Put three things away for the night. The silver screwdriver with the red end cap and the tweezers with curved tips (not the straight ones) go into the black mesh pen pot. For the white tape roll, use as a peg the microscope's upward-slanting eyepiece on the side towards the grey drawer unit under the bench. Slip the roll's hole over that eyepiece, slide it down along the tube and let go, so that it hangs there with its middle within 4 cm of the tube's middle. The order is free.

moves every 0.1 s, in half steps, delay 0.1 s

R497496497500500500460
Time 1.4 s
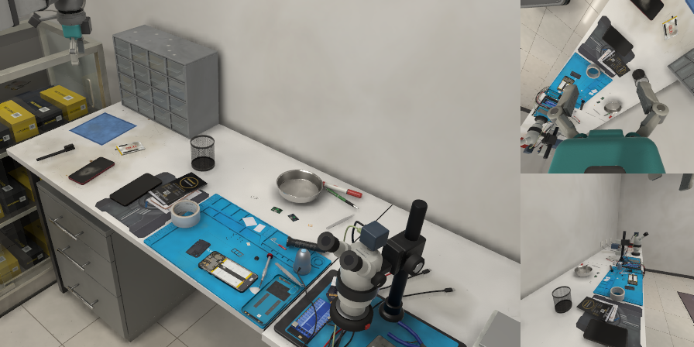C535 R387639566500600500490500600070e378590542

R510496491500504500460
R530496481500508500460
R556496467500514502460
R576496454500520502460
R589496449500524502466
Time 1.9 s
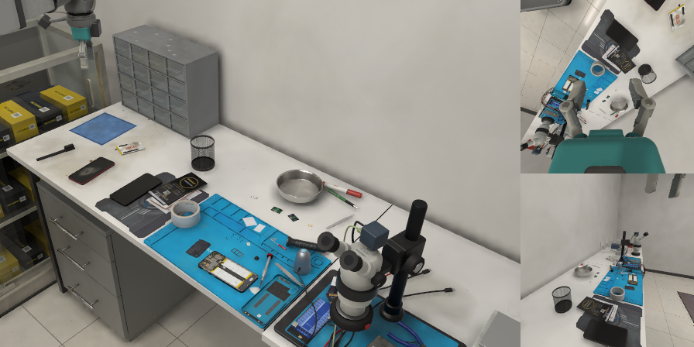C535 R399639560498600500500500600044e388590537

R593496448500524502500
R593496448500524502500
R593496448500526502500
R593496448500526502500
R593496450500524502500
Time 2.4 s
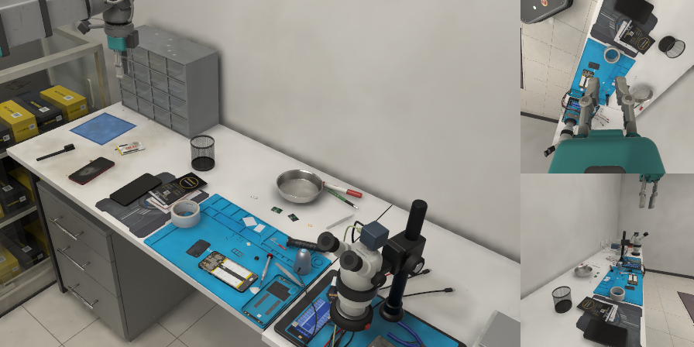C535 R424639546496600502524500597019e411590525

R591496450500522502500
R591496450502522500500
R593496450502524500500
R593496450500522502500
R593496450500522502500
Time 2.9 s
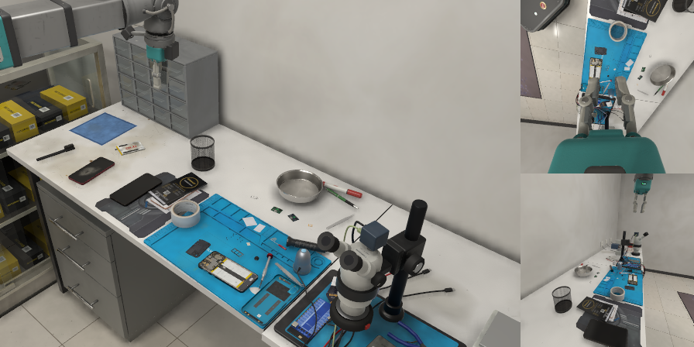C535 R450639533494600504544499590019e435590513

R593496450500522502500
R593496450500520502500
R594496452500520502500
R594496452500520500500
R594496452502520500500
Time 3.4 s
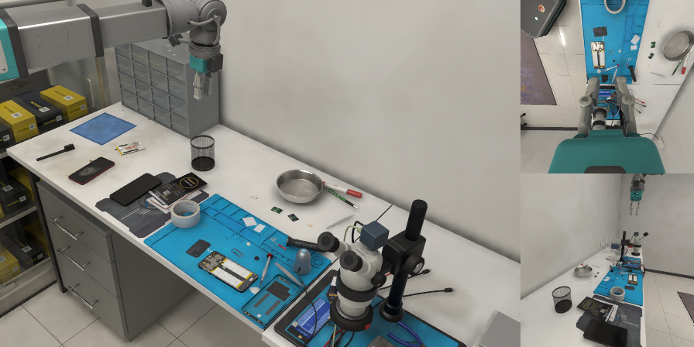C535 R476638521493600506561500579019e459589503

R594496452502520502500
R592498452500518502500
R592498452500518502500
R592496452502518502500
R590492453502516500500
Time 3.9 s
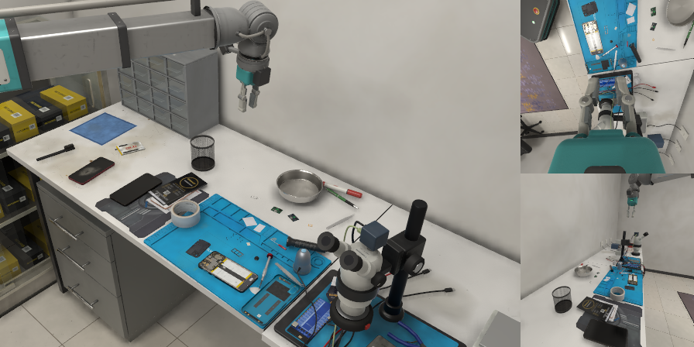C535 R503639508491599509574500567019e483590491

R586490456502516500500
R568490464500514500500
R549492472500508500500
R529492483500504500500
R509490494
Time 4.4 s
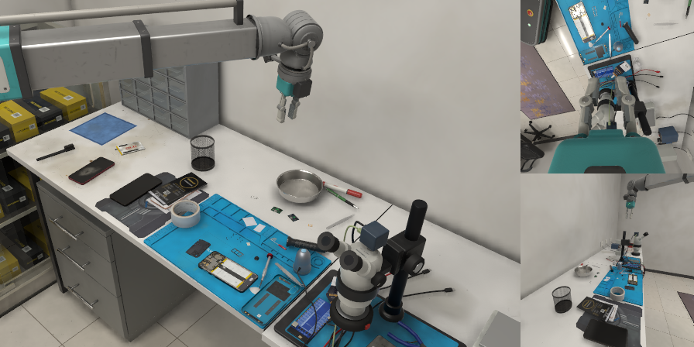C535 R521639499492599511580500559019e499590484

hold
hold
hold
hold
hold
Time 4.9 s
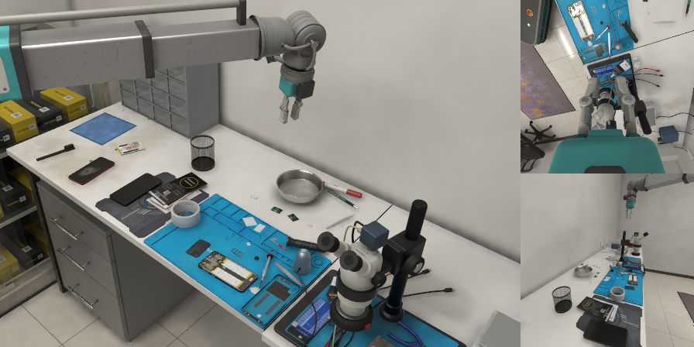C535 R520639499492599511580500559019e500590484

R498494498
R500500498
R500508498e515518501
R497514497e515524501
R497522497e513532501
R498528498e515538501
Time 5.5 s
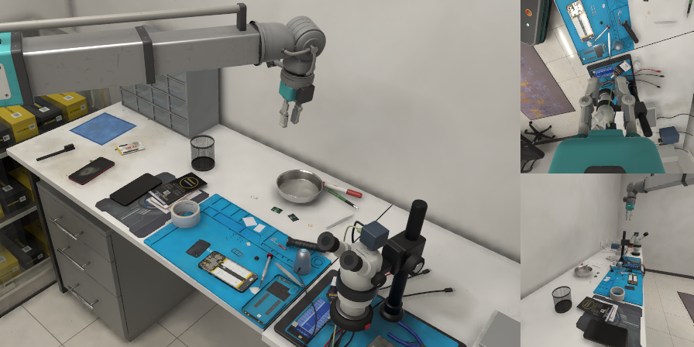C535 R521643499492599511580500559019e500595484

R498534498e515542503
R498540498e513544503
R498546498e513544503
R498546498e513544503
R498546498e513544501
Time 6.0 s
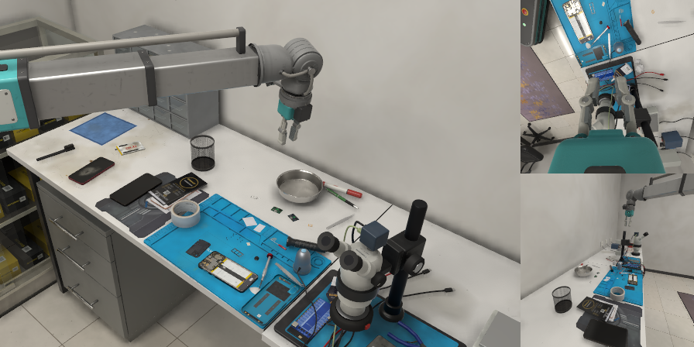C535 R520655499492599511580500559019e499607484

R498546498e513544501
R498548498e513544501
R498548498e513544501
R500546498e515544501
R500546498e515544501
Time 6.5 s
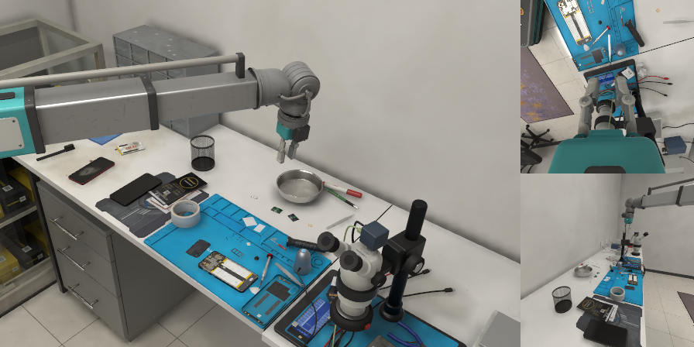C535 R520668499492599510580500559019e500619484

R498546498e513544501
R498546498e513544501
R498546498e513544501
R498548498e513544501
R498548498e513544501
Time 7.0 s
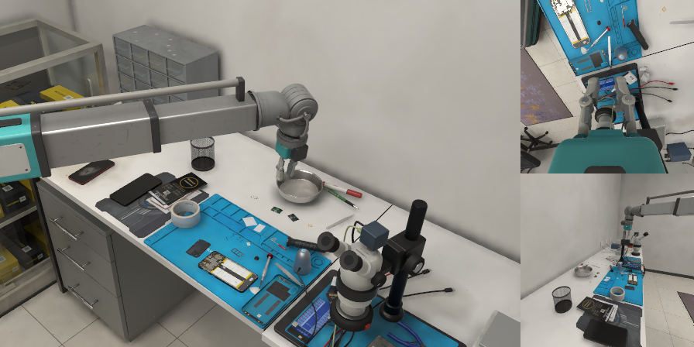C535 R521680499492599510580500559019e500632484

R498548498e513544501
R498546498e513544501
R500546498e513544501
R500546498e513544501
R498548498e513544501
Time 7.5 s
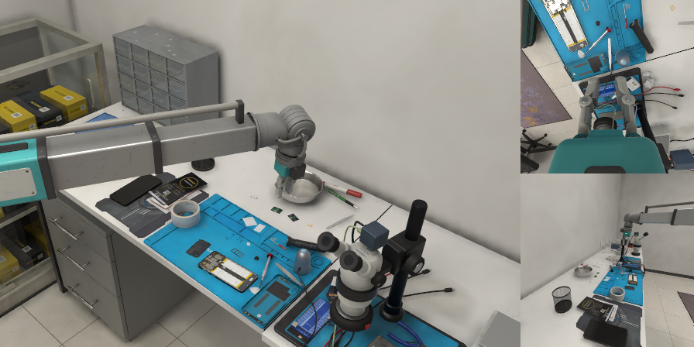C535 R521693499492599510580500559019e500644484

R498546498e511544502
R498546498e513544501
R498548498e513544501
R498546498e511544502
R500548498e513544501
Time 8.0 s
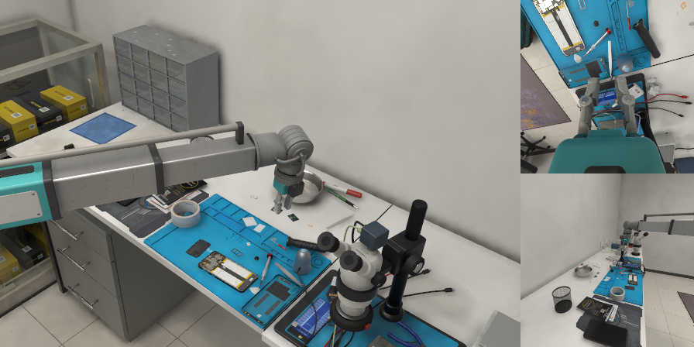C535 R520705499492599510580500559019e500657484

R500548498e513544501
R498548498e511544502
R498548498e511544502
R498548498e511544502
R500546498e512544499
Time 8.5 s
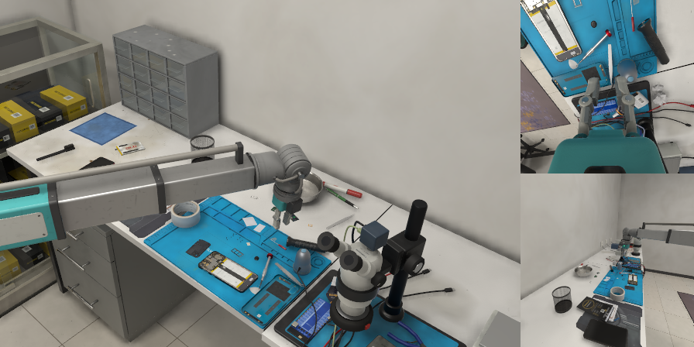C535 R520718499492599510580500559019e500670484

R500546498e510544500
R498544498e510544500
R498538498e510544500
R498530498e512542499
R500520498e512530499
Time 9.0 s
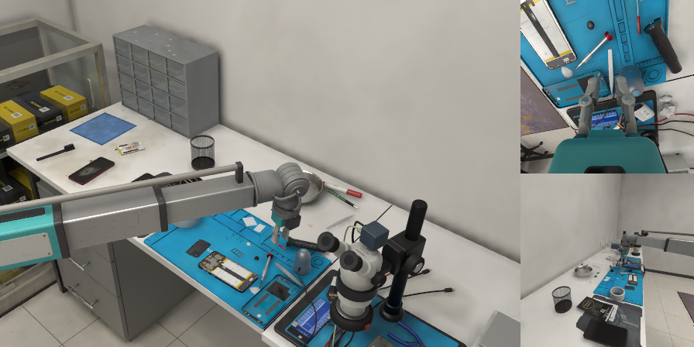C535 R520730499492599511580500559019e500682484

R498510498e511520502
R498502498e511512502
hold
hold
hold
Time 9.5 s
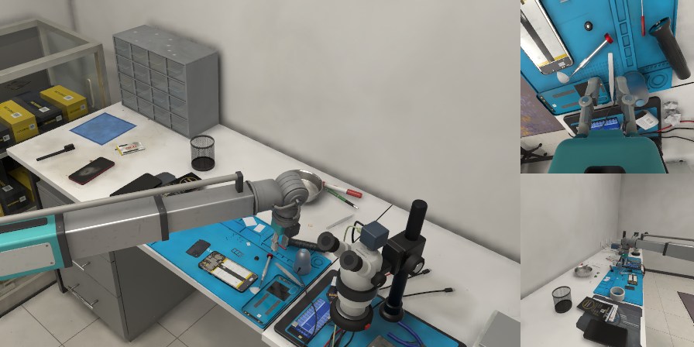C535 R520734499492599511580500559019e500685484

R502490502
R505490505
R503490503502500500500
hold
hold
hold
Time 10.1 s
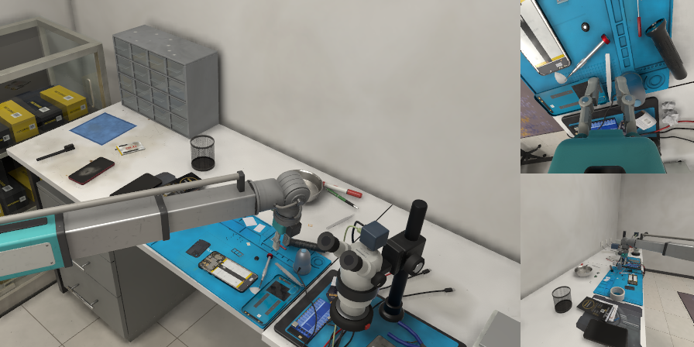C535 R521734500492599512580499559019e501685484

R500492498
R500500498e513510503
R498516498e513526503
R498532498e511538504
R498544500e511544504
R500548500e511544504
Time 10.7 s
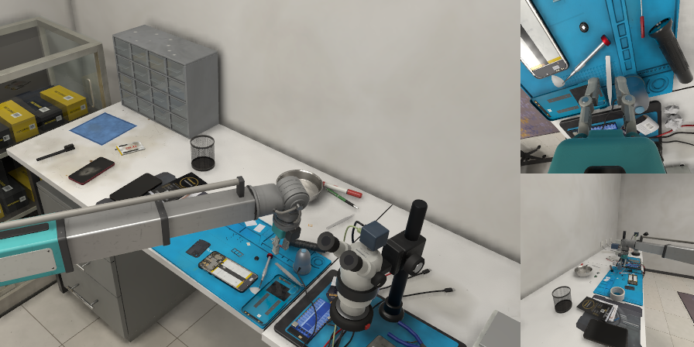C535 R521740500492599512580499559019e501692485

R500548498e511544504
R498542498e511544502
R498528498e512538499
hold
hold
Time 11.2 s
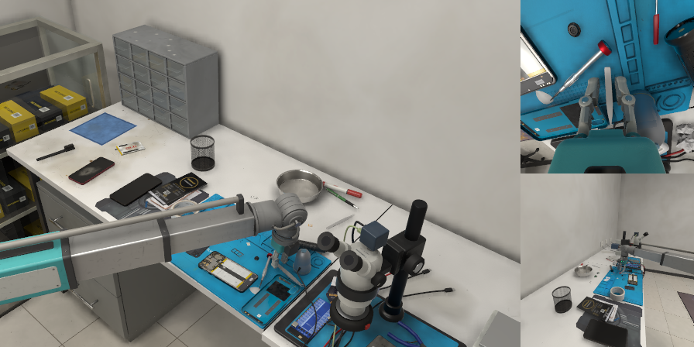C535 R521752500492599512580499559019e501702484

hold
hold
hold
R500494498
R500502498e511510502
R498504500e511514502
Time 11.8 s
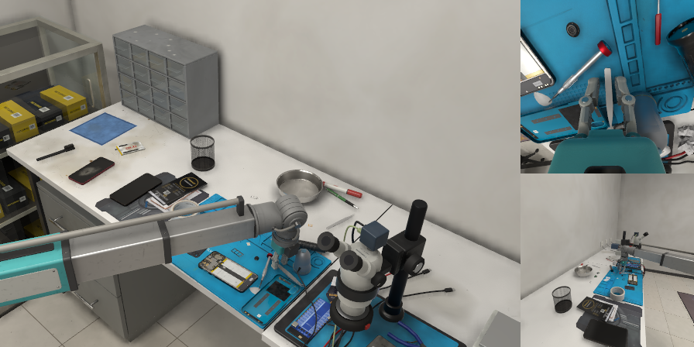C535 R521752500492599512580499559019e501703484

hold
hold
R498492500500500502490
R498492500500500502490
R498492500500500500490
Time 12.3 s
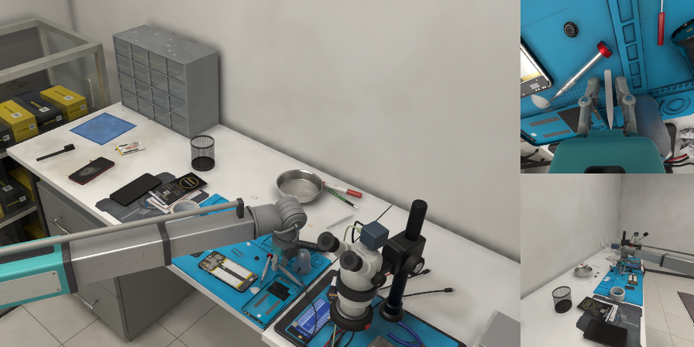C535 R521753500492599512580499559020e501704485

R498494500500500500491
R500494500500500500493
R500494502500500502494
R502494502500500502495
R502494502502500500500
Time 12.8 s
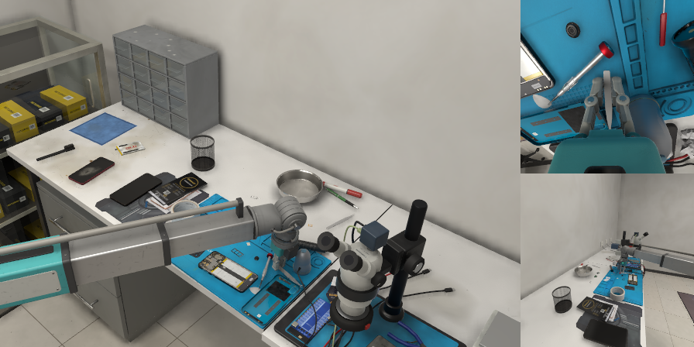C535 R521753500491599511580501559008e502704485

hold
R500492502
R497492505502502502500
R494492510505504503500
R489492515507506505500
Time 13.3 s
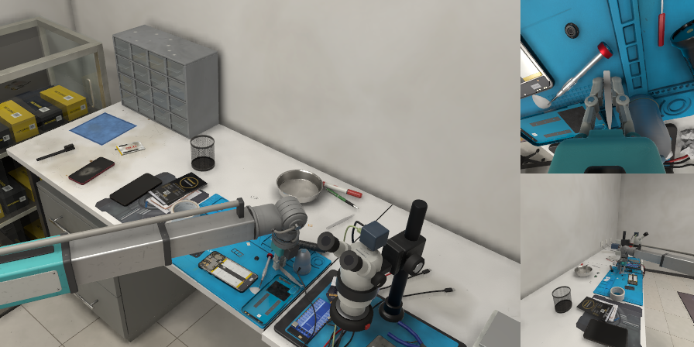C535 R521753500491599512581500558008e501704485

R489490515
R491490512505502503500
R494490508505502503500
hold
hold
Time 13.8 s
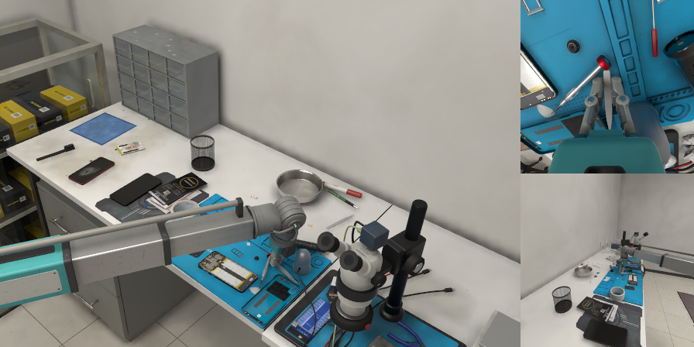C535 R519753503489598516583500556008e500704485

R498490498
R498480498e509490502
R498464498e509474502
R498446498e511462502
R500436498e510456500
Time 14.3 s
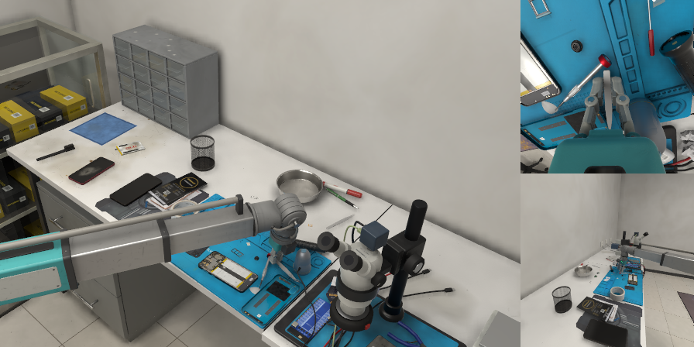C535 R519748503489598517583500556008e500699485

R500432500e512456499
R500434500e511456502
R498436498e509456502
R498446498e507456505
R498462498e507472505
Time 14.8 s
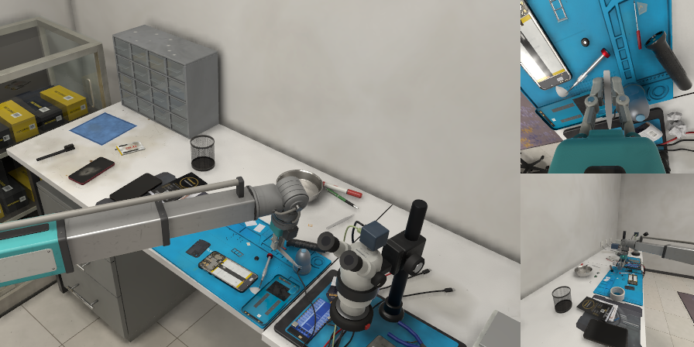C535 R519735503489598517583500556008e500686485

hold
hold
hold
hold
R492488520506500499500
R484486547514500497500
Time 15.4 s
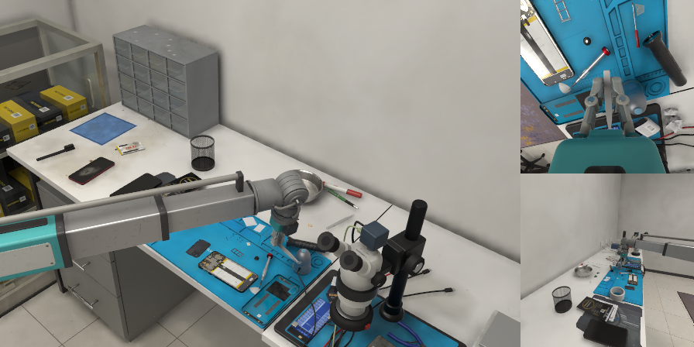C535 R519734503489598517583500556008e500685486

R474482574523502495500
R468476592532502495500
R464472601534502496500
R460468604534504498500
R459466600534506498500
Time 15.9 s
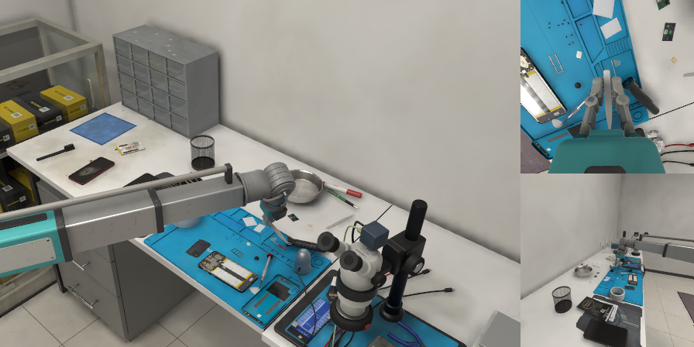C535 R511731526493591540583483553008e490685496

R459462598534506498500
R457458598535506500500
R456456596535506502500
R456452594534506505500
R455450592534508506500
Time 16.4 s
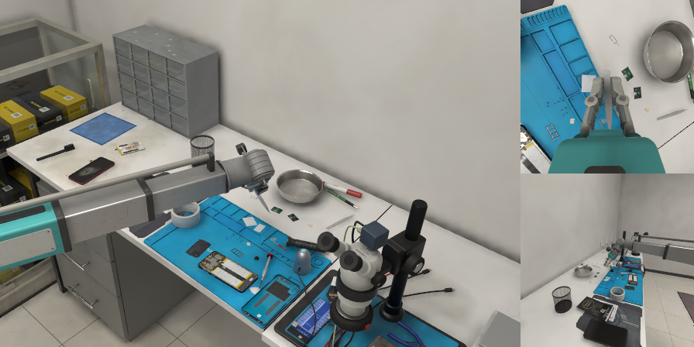C535 R500723553495575566586469540008e479685509

R454446593535510508500
R453444591535510510500
R455442588535510510500
R454440586536510512500
R453438583534512515500
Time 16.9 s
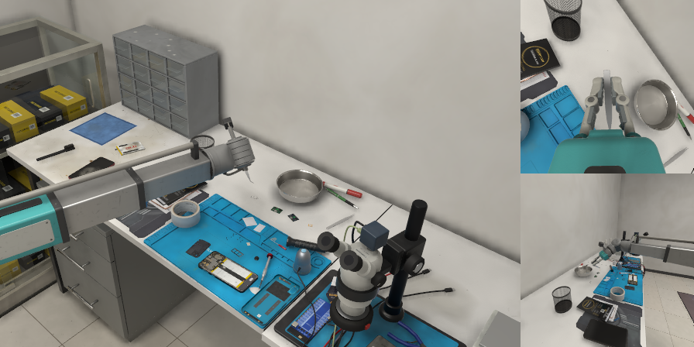C535 R488711578497550586592467522008e468685522

R454438578535512517500
R455438574533512519500
R459440571531512520500
R460442569530512522500
R461444564530512524500
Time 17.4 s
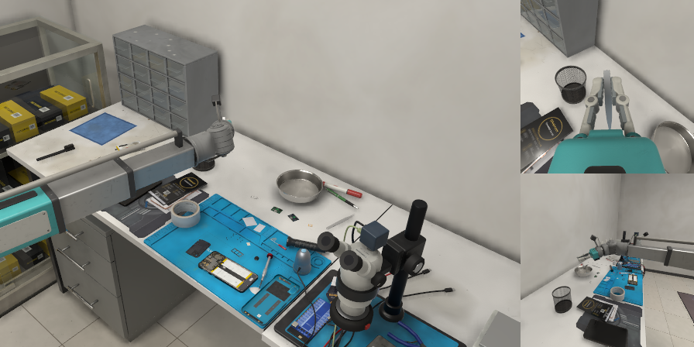C535 R477697599501523597598480504008e456685536

R464448559528512524500
R464454558524510525500
R452468560517504519500
R442482560510496508500
R444490550504492501500
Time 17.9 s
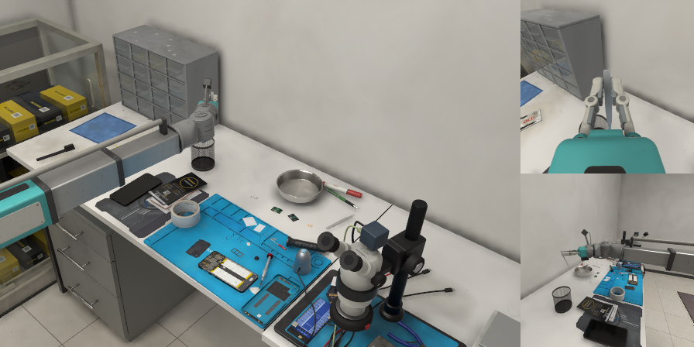C535 R465688617506504600600500495008e445685550

R460494532
R480494513500496500500
hold
hold
R499496496500500500500
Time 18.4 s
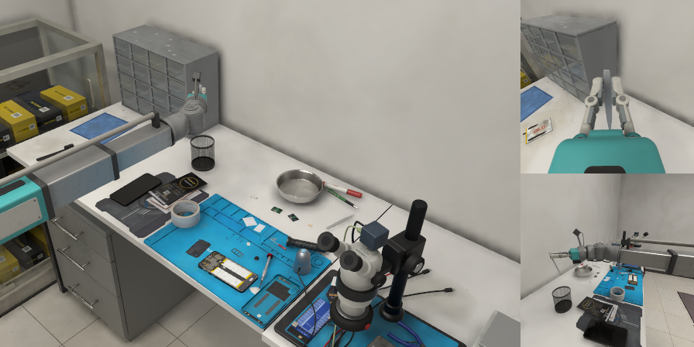C535 R458687623502503600600500498008e442685554

hold
R498502498e499506504
R498512498e499518504
R498526498e499530504
R500536498e501540504
R500546498e501544504
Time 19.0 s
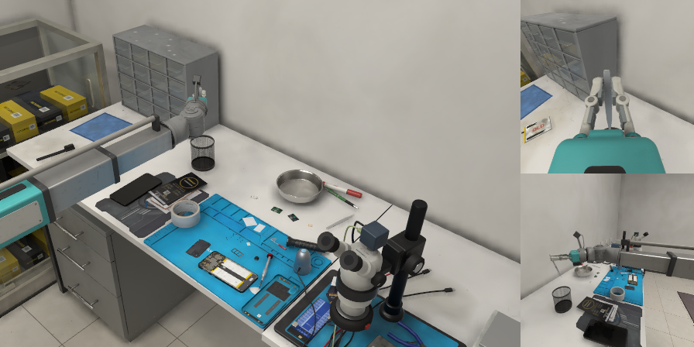C535 R458692623502503600600500498008e442691554

R497552497e499544504
R497550497e499544504
R498548498e499544504
R500546498e501544506
R498546498e501544504
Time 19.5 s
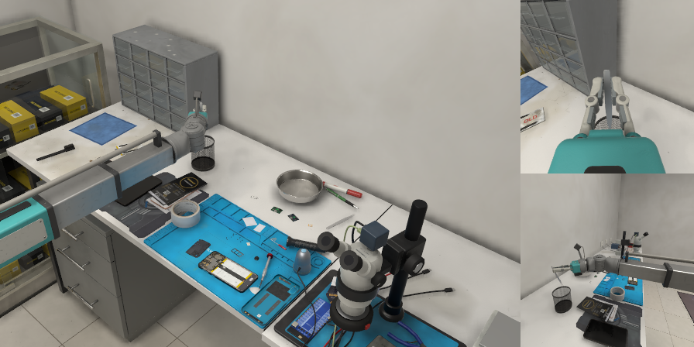C535 R458705623502505600600500498008e442704554

R498546498e499544504
R498546498e499544504
R500546498e501544504
R500544498e501544504
R500544498e501544504
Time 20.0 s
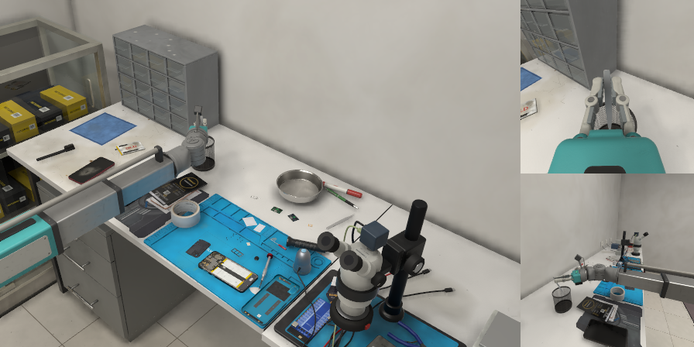C535 R458718623502505600600500498008e442716554

R497546497e499544504
R497542497e498544502
R498532498e499544504
R500520498e501530504
hold
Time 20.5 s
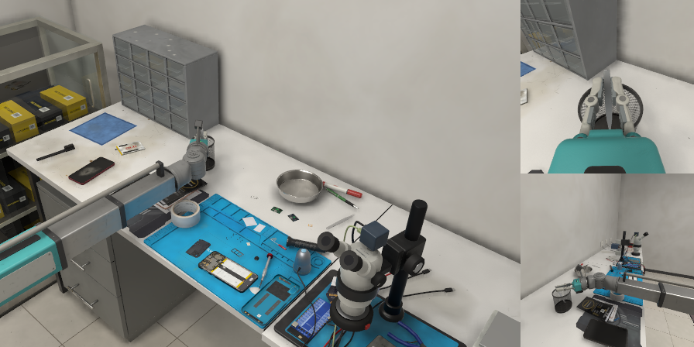C535 R458729623502503600600500498008e442727554

hold
R498494498
hold
hold
R500496498500500500514
hold
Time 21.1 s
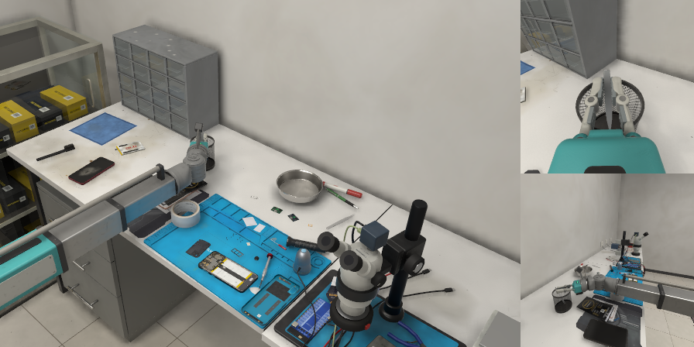C535 R458729623502503600600500498008e442727554

hold
hold
hold
hold
hold
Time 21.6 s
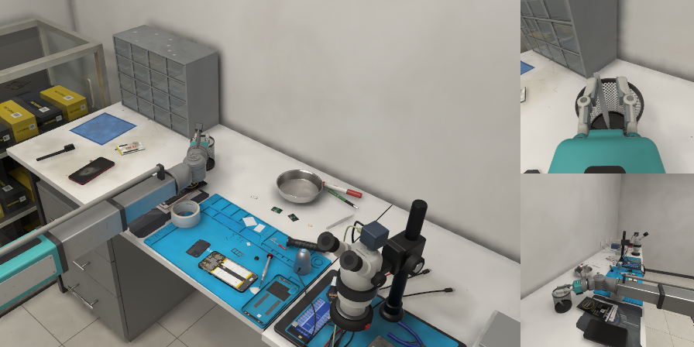C535 R458729623502503600600500498022e442727554

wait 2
R498494498
R498488498
R498478498e499484504
R498466498e499470504
R498454498e501462504
R500444498e501456504
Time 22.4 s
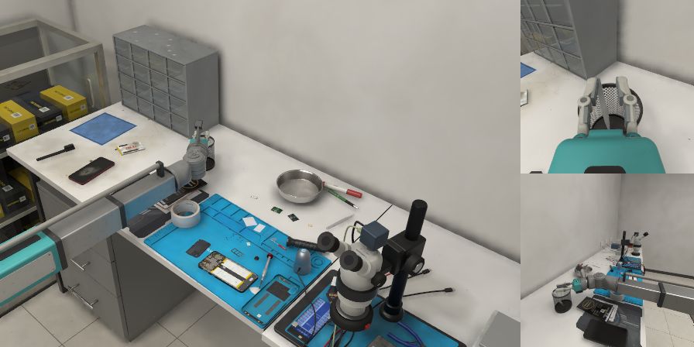C535 R458725623502503600600500498022e442722554

R500436498e501456504
R500440498e501456504
R498444498e499456504
R498446498e499456504
R497444497e499456504
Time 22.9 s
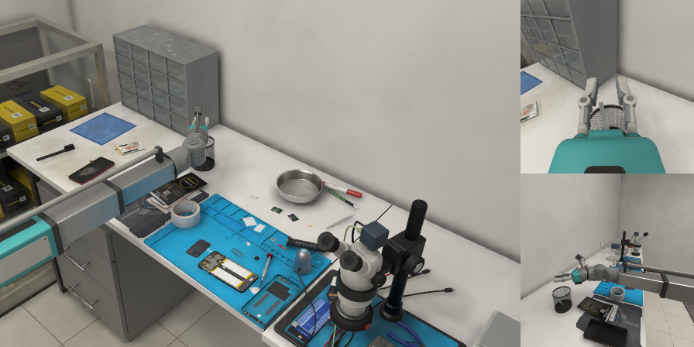C535 R458713623502501600600500498022e442711554

R499446496e500456502
R500444498e501456504
R498444498e499456504
R498446498e499456504
R498446498e499456504
